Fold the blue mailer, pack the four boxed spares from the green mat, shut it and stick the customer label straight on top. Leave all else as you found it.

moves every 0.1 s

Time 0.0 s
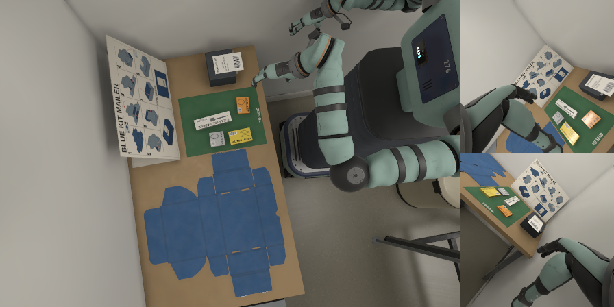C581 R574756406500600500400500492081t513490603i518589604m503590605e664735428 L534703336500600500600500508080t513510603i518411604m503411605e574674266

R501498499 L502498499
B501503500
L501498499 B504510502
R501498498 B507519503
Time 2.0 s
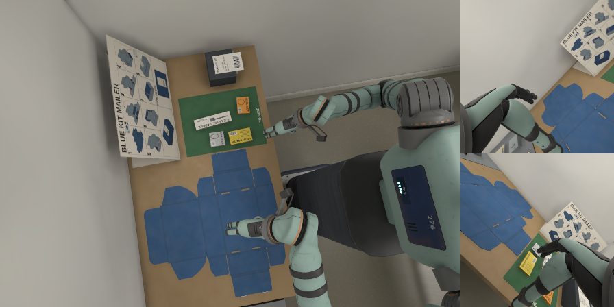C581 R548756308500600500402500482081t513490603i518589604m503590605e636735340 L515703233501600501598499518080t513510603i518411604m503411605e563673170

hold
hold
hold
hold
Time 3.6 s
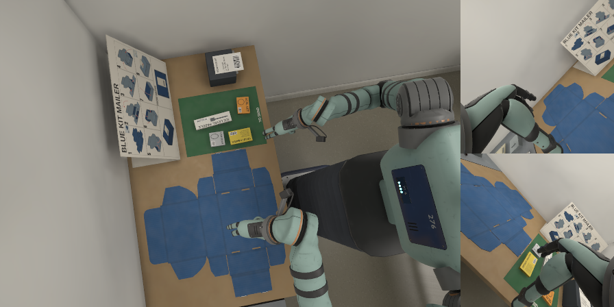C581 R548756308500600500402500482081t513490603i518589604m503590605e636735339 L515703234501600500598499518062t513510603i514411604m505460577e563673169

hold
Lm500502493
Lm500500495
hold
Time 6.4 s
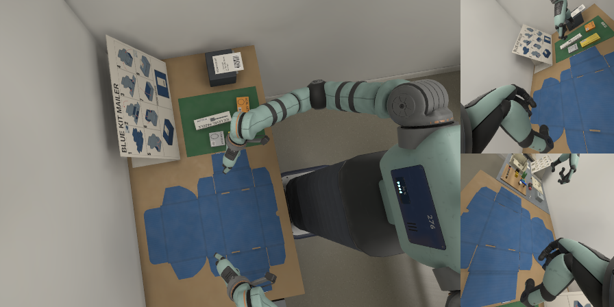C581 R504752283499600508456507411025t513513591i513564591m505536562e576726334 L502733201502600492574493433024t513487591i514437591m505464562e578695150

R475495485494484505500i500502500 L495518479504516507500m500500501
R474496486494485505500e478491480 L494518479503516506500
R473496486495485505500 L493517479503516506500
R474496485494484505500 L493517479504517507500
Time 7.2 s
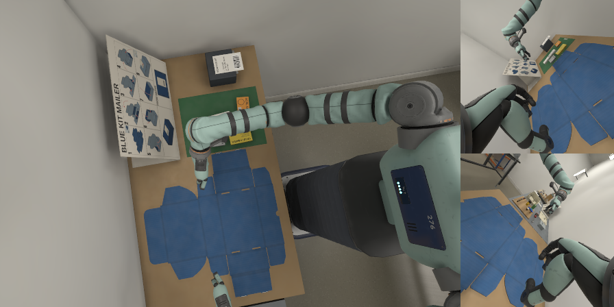C581 R480749270487598487502487401026t513513590i513566591m505536562e554711316 L495749183484598508534513407026t513487590i514434592m505463562e581703153

L500501497500503502500
R502498501500500501500
hold
hold
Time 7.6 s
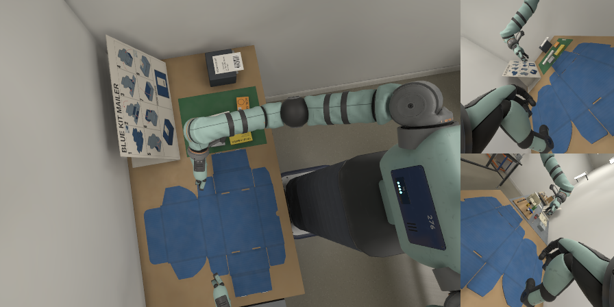C581 R479749270487598487503487401026t513513590i513566591m505536562e553710315 L495749183483598507533513407026t513487590i514434592m505463562e581703153

hold
hold
R501498500 L501498500
R502497500
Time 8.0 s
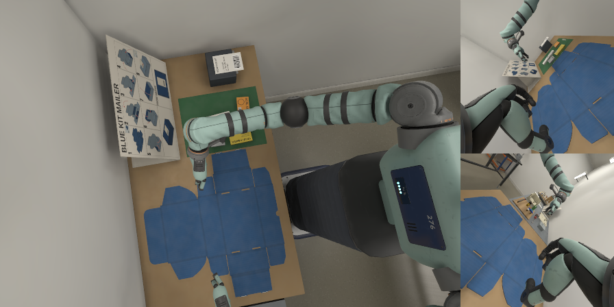C581 R479749270487598487502487401026t513513590i513566591m505536562e552710315 L495749183483598507533513407026t513487590i514434592m505463562e580703154

hold
hold
hold
hold
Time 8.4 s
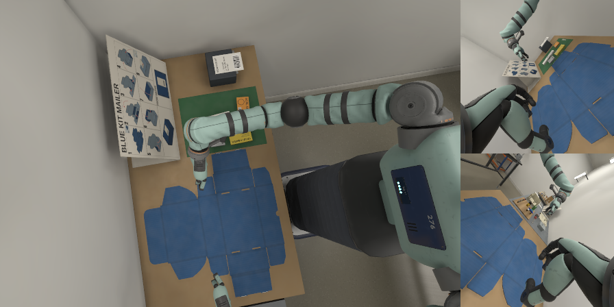C581 R479749270487598487502487401026t513513590i513566591m505536562e553710315 L495749183483598507533513407026t513487590i514434592m505463562e581703153

R502500500 L501499500
R502504500e499505499 L502504500e498508505
R501511500e499511499 L502511501e499517506
R501518500e498518500 L502518501e498523505
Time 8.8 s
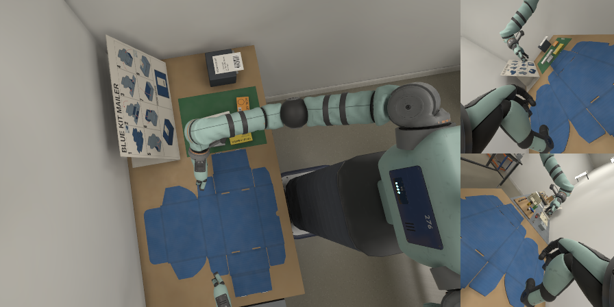C581 R480752270487598487502487401026t513513590i513566591m505536562e553713315 L495752183483598507533513407026t513487590i514434592m505463562e581707155

R501522500e498521500 L501522500e498525505
R501524501e498522499 L501525500e497525506
R501521501e498520500 L501521500500500500500e498522504
R501517500e498519501 L501516500e498520501
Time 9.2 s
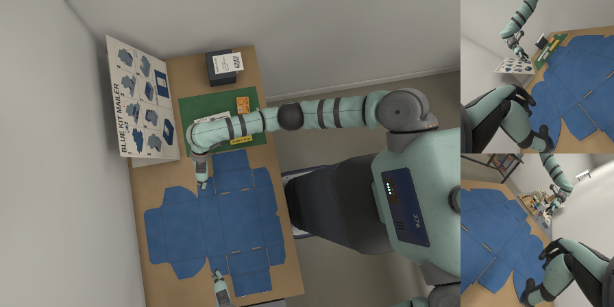C581 R479765270487598487502487401026t513513590i513566591m505536562e553722315 L495765183483598508533513407026t513487590i514434592m505463562e581718156

R502516500e498520501 L502516500e498520500
R502517500e498520501 L502517500e498521501
R501517500e498520501 L501517500e498521501
R501518501e498521501 L501518501e497522500
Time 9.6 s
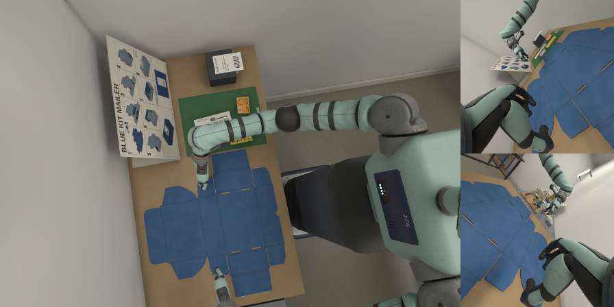C581 R479773270487598487502487401026t513513590i513566591m505536562e552732316 L495773183483598507533513407026t513487590i514434592m505463562e581728156

R501518501e498522502 L501517500e498522499
R501517500e498521503 L501517500e498522499
R502517500e497521503 L502518500e498522499
R502517500e498521503 L502517500e498522499
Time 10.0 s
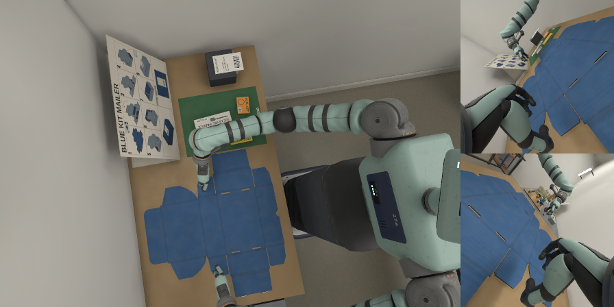C581 R479782270487598487502487401026t513513590i513566591m505536562e552742318 L495782183483598507533513407026t513487590i514434592m505463562e581739154

R502515500e497520504 L501514500e498521498
R501509500e496519506 L501510501e498520496
R501503500e496510504 Le498512497
hold
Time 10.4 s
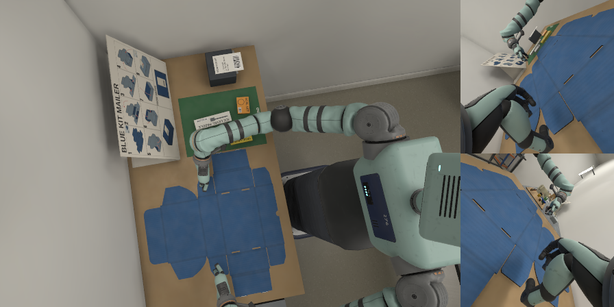C581 R479786270487598487502487401026t513513590i513566591m505536562e551750321 L495786183483598507533513407026t513487590i514434592m505463562e581747152

L502497500
hold
hold
R502511500 L502512500
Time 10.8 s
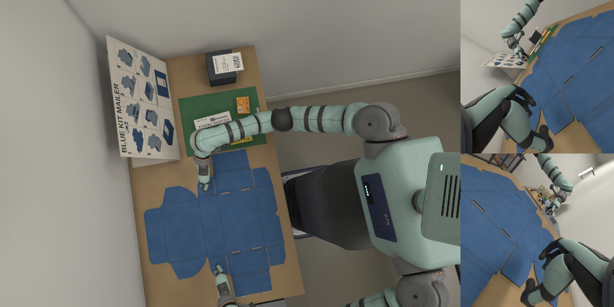C581 R480786270486598487503487401026t513513590i513566591m505536562e551750321 L496786183483598507533513407026t513487590i514434592m505463562e581747152

R503523499 L502524501
R504524499500501500500 L502524502
R503518500 L503519502
R503512500 L503512500
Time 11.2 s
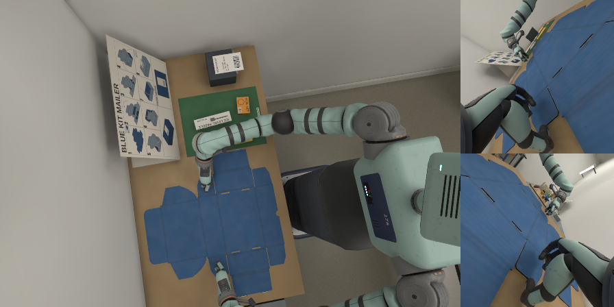C581 R480796269487598487502487401026t513513590i513566591m505536562e553753319 L496796183483598508533513407026t513487590i514434592m505463562e581750155

R502507500 L502506500
R502504501 L501504501
R501503500 L501504500
R501502500
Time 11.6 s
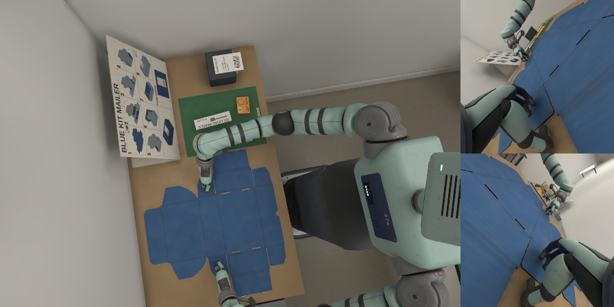C581 R481798269486598487502487401026t513513590i513566591m505536562e553753318 L496798183483598507533513407025t513487590i514434592m505463562e581750156

Lt502500500
L501501500
hold
L501501501t503501501
R503500497 L502500504
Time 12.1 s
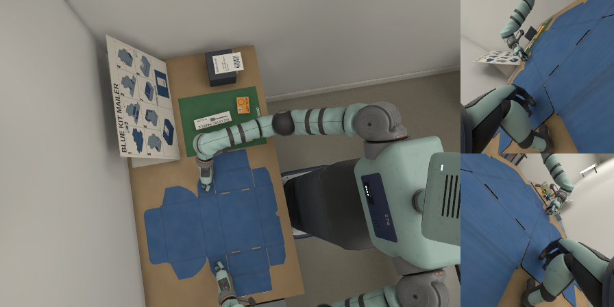C581 R481798269486598488502488401025t513513590i513566591m505536562e553753318 L496798183483598507533512406025t514487590i514434592m505463562e581750157

R504499494 L502500507
R503499494t501500500 L501501507t501501501
R502499495 L501501505t500500501
R502499496 L501501504t499500501
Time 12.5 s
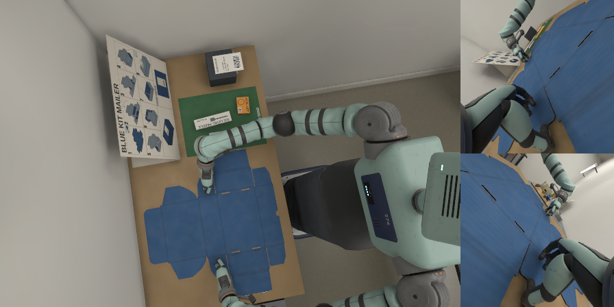C581 R482798267486598488502488401026t513512591i513566591m505536562e553754317 L496798185483598507533512406026t514488591i514434592m505463562e581751157

R502499497499500500500 L501501504501501500500
R501498498496499500500 L501499503503501501500
R501495498494499500500t502502500 L501497502506501502500t500498500
R501494498491499500500 L501495500509501503500
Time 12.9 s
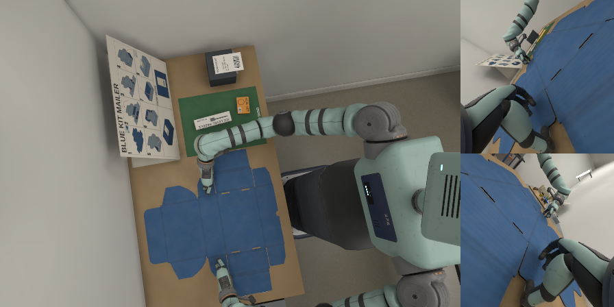C581 R482797267487597481503482402027t513511591i513566591m505536562e554754317 L496797186481597513531518407028t513489591i514434592m505463562e581751157

R502493498490499500500 L502494499510501504500t500497499
R503494495493499500500t501503499 L503495497507501503500
R503496492t501504499 L503496495t500496499
R503494493496500501500 L502494496504500501500
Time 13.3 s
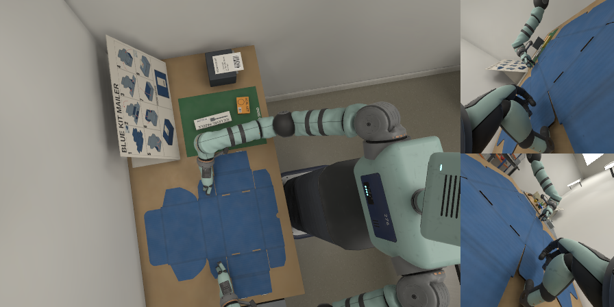C581 R482796265487595473504473404027t514511591i513566591m505536562e554755317 L497796184478595521530527408028t513489591i514434592m505463562e583752156

R502491495493499501500 L502492499507501502500t501495498
R502490496492499500500t501505498 L502490502507501503500
R502489495t500505498 L500488504505500502500
R502488492501500500500t501506497 L499487508499500499500t502495498
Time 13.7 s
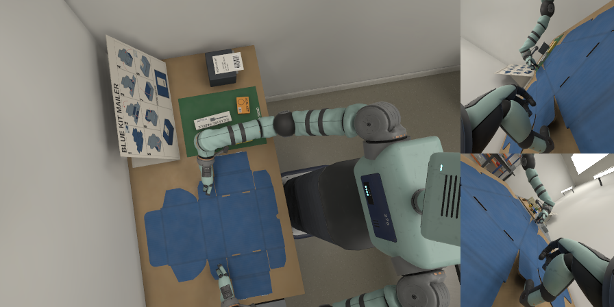C581 R482792264487593466505467406027t514511591i513566591m505536562e555755317 L497792184476593528528534410027t513488591i514434592m505463562e583752156

R503488489505501500500 L499487511494499498500
R503488486508502500500t501506498 L499488514492498497500
R503489484509502500500 L498489516492498497500t503495498
R503491482508501499500t503505498 L497491518493499497500
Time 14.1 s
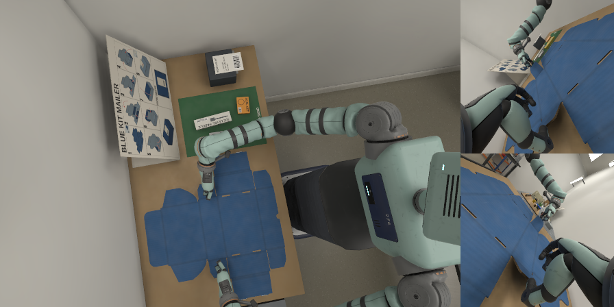C581 R483785260486597479503479402025t512514590i513566591m505536562e553753318 L496786187480597515531521407025t512487590i514434592m505463562e582749154

R503493481507501499500 L497493519494499497500t504495498
R503496480505501499500 L497496520495499498500
R503498481503501500500t504501500 L496497520497499498500t505498500
R503499482502500500500t504498501 L497499519t505501501
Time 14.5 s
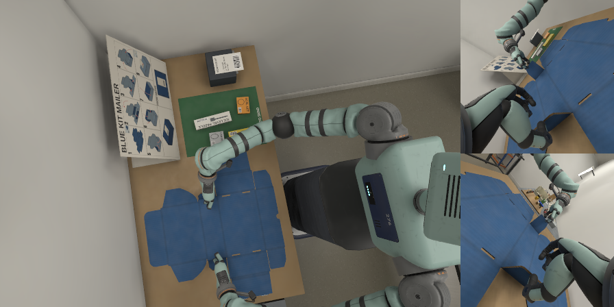C581 R484781253486598487502487401019t514519588i513566591m505536562e551751315 L495781194483598508533513406020t514482588i514434592m505463562e578746156

R503499483t504496502 L498500519500500500500t505503501
R504501484t504495502 L498502518t505504502
R504502484498500500500t503495503 L498503517
R503502485494500500500t503494503 L499503515506500502500t503505502
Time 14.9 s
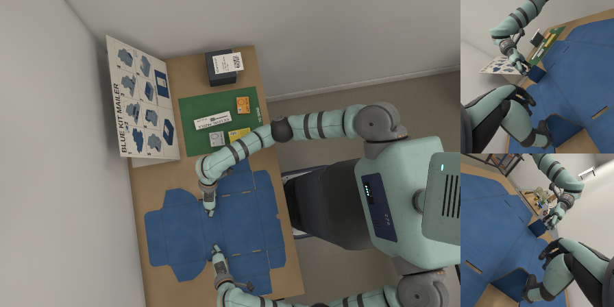C581 R485780246487598486502486401021t515517589i513566591m505536562e550750311 L493780201483598508532514406021t516482589i514434592m505463562e576746159

R503501488489499500500t503493502 L499503513511501504500t502506502
R503503489486498501500t501493502 L500503511513502505500t501507502
R503504490485499501500t500494501 L500501511513502505500t500505501
R503501492486499500500t499497501 L501501509513502505500
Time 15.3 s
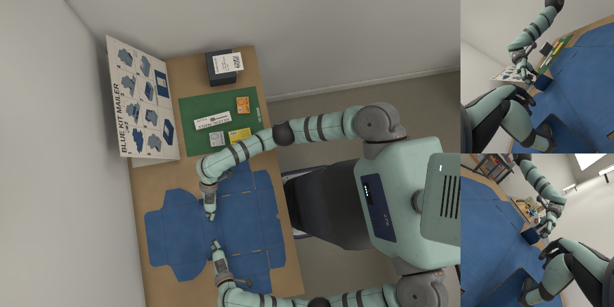C581 R486782240487593466504466406028t517510591i513566591m505536562e553754309 L492782207477593527528533410028t517490591i514434592m505463562e578751162

R504502494486498500500 L501502508513501505500t499501501
R504505494486498501500t500501500 L501506507513501505500t499499500
R503508494487498501500 L501508507512502505500
R502512493492499500500t500502499 L500512508507501503500
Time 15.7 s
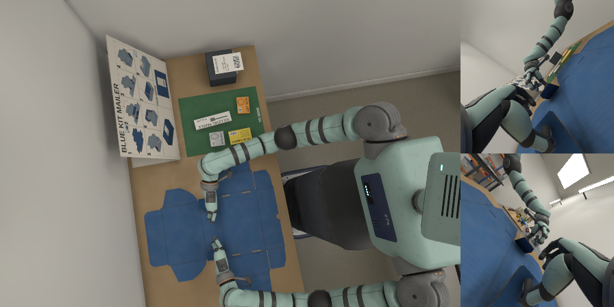C581 R487785237488585448507449414028t516510591i513566591m505536562e555757306 L492785210471585544523551417028t516489591i514434592m505463562e580755167

R502514492 L500514509t500499500
R503514493t500502500 L500514507500500500500
R503513495 L500512505t500498500
R502510497t500501500 L501509504
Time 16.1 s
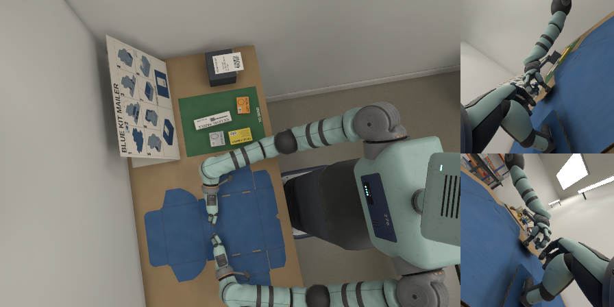C581 R488791234489584448507448415026t516512591i513566591m505536562e556757302 L491791213471585545523552417026t516488591i514434592m505463562e579755171

R501505498501500500500 L501506503499500500500
R500494501506501500500 L501495500495499498500
R500484504511502500500t499501499 L501484496490499496500t499499499
R500478508514502500500 L502479491487498495500
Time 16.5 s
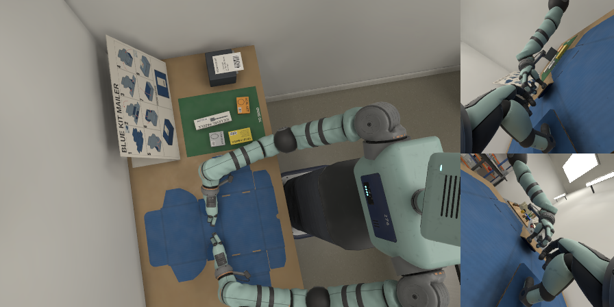C581 R487788235488590458505459409025t516513590i513566591m505536562e555757303 L491788212474590535526542413025t515487590i514434592m505463562e578754169

R499477513515502500500t499500500 L503477487485497495500
R498478517516502500500t499500500 L504477483485498495500t499500500
R497481519515502500500t499500500 L504480481487498495500
R498488513509501500500t499500500 L502488488492499497500
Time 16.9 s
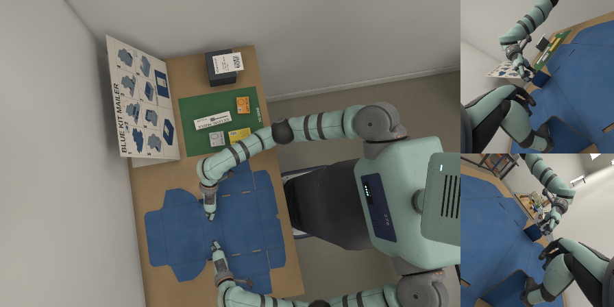C581 R485780243486597480502480402025t514513590i513566591m505536562e551752310 L493780204480597515532521407025t514487590i514434592m505463562e577749160

Lt499500501
hold
L502498500500500500500
R502498500t499500500 L502498500
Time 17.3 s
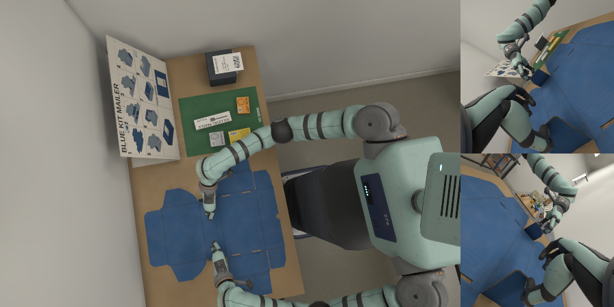C581 R485780244486597480503481402025t514513590i513566591m505536562e551751311 L493780204481597514531519407025t513487591i514434592m505463562e577748160

hold
hold
hold
R511495499506498498500t502500500 L504489500506499502500
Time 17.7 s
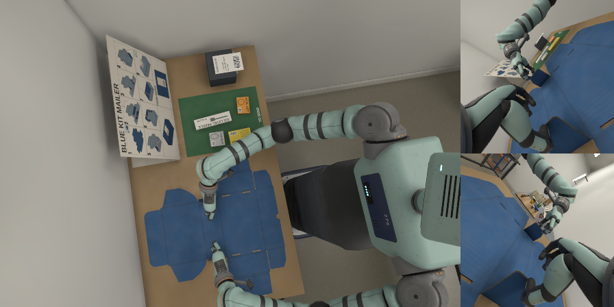C581 R486780244487597482503482402025t513513590i513566591m505536562e551751311 L493779204480597515532521407025t513487591i514434592m505463562e577748160

R523492498511495496500 L508481501511497503500
R535497495512492494500t500500501 L515486503511493503500
R542505493510491492500 L521494506509488502500
R537514492507492493500t499500500 L525498508508485500500
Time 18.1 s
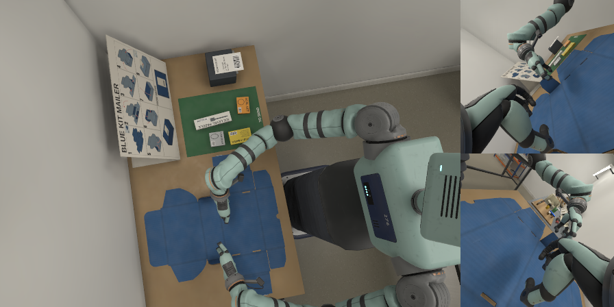C581 R501781242497600497513497401025t514513591i513566591m505536562e551751312 L499775206474593526543536417025t513487591i514434592m505463562e586754155

R527523492504494495500 L525500510508485500500
R517528491502497498500 L525501511508485500500
R510530492e511513488 L525501510507484499500
R506525495e509511489 L526501511506484499500
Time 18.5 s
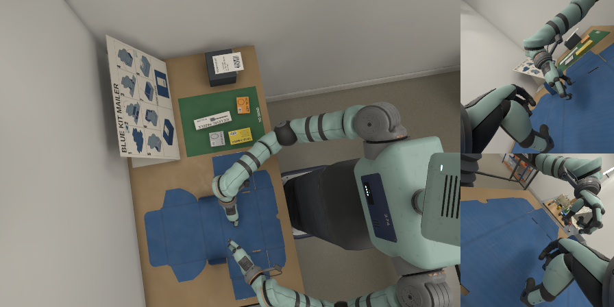C581 R508794238500600500517500401025t514513590i513566591m505536562e555756309 L510775210467590529562543434025t513487591i514434592m505463562e601764154

R504518497 L529502513505485499500
R502513499500500500500 L535506516502485497500
R501510500 L539509519499485496500e538525532
R501509501 L541510521498484495500
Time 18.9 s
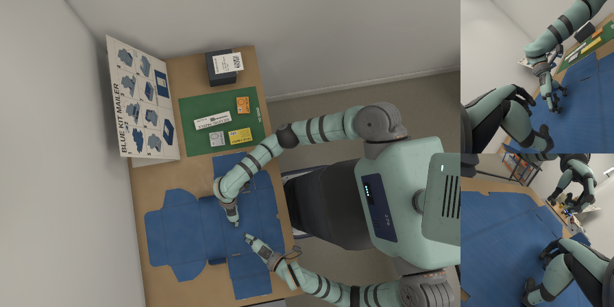C581 R508798237500600500517500401025t513513590i513565590m505536562e557758307 L526779218465591523577542452025t513487591i514434592m505463562e617775164

R501512502 L542511521497484494500e538517537
R501513501 L541512521496484493500e533509524
Rt500498501i500500502 L539513519496485493500e527505515
L532515515496488491500e517503509
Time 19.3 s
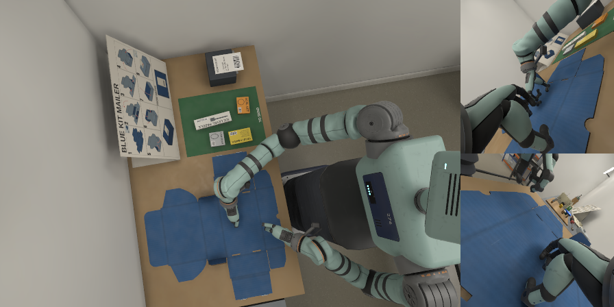C581 R509798238499600500517500401024t513514590i513566590m505536562e556758307 L545785227471595510590531470025t513487591i514434592m505463562e633780176

L524519510496491489500e507502506
L516523505496495487500e498501502
Ri500500503 L509525501496499486500e490500497
Rt501498501 L502516499497501490500e490499496
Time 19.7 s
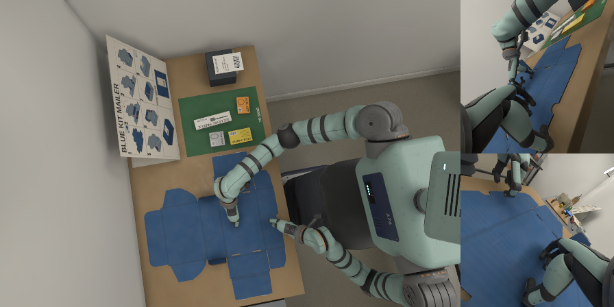C581 R509798238499600500517500401025t513514590i513566590m505536562e556758307 L552795229488599503596512474025t513487591i514434592m505463562e633780177

Le495499499
hold
Rt500498501i499501503
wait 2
Ri499501504
L496500499
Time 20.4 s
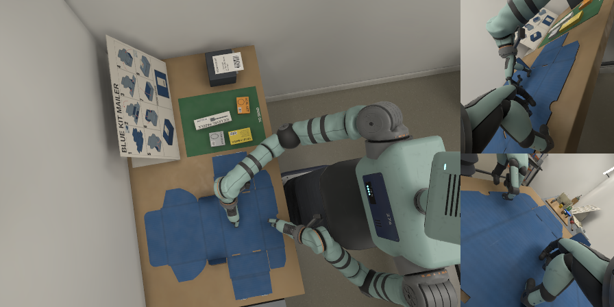C581 R509798237499600499517500401025t513513590i513565591m505536562e556758307 L552795228490599503596511474025t513487591i514434592m505463562e632780177

Rt501498502i499502504
hold
Ri499503503
hold
Ri499504503 L499500500
L499504500500499500500
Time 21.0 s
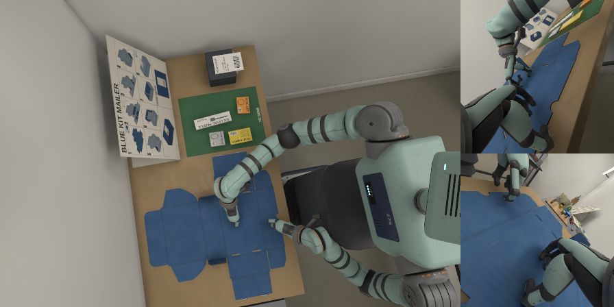C581 R509798237499600499517499401025t513513590i513565591m505536562e556758307 L552795228490599503596511474025t513487591i514434592m505463562e631780177

L499507500
Ri499504503 L499507499
L498505499
Ri499505503 L495502499
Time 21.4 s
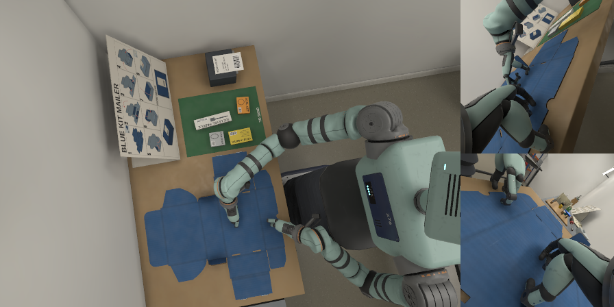C581 R509798237499600499517499401025t513513590i513565591m505536562e556758307 L552798228490599503596511474025t513487591i514434592m505463562e632780176

L492501499
R501513502 L492501499
R502513502t501498502 L493501498
R503513502i499505504 L494500498
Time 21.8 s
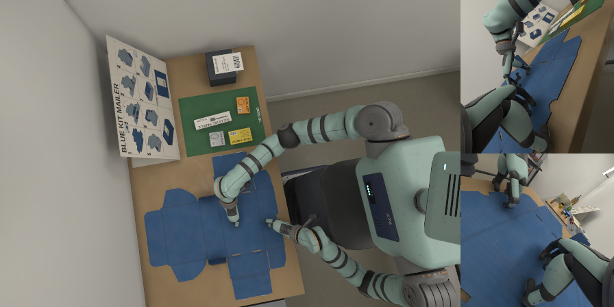C581 R509798237499600499517499401025t513513590i513565591m505536562e557758307 L549798228490599503596510474026t514488591i514434592m505463562e630780176

R504513502 L495500499500500501500t499499500
Ri499505504 L496498499501500503500
R503513502t504498502 L497496499502500506500t498498499
L497495499503500509500t497497499
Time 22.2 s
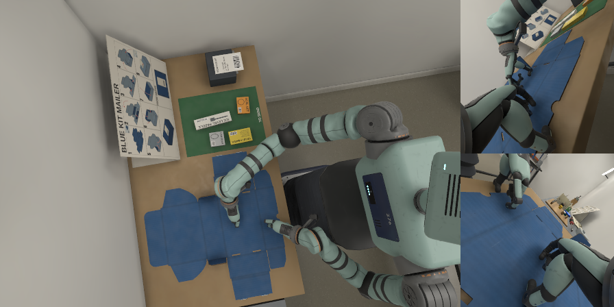C581 R509798238499600499517499401025t511513590i513566591m505536562e557759307 L549797228486599504596515475028t515490592i514434592m505463562e631780175

Rt505498502 L498494499503500511500t497496498
L498494499503500512500t497495498
Rt506498502 L497494498503500511500t497494497
L497494498503500510500t496494497
